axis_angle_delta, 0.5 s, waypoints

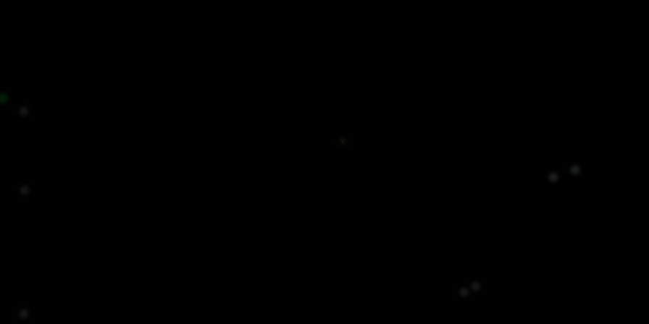R 403 -473 381, -56 -66 -50, -82 36 44, 80. L 652 81 112, 0 0 -100, 0 100 0, 80. Camera 1247 -330 1028, -55 31 -78, 39 92 9

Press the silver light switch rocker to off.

done
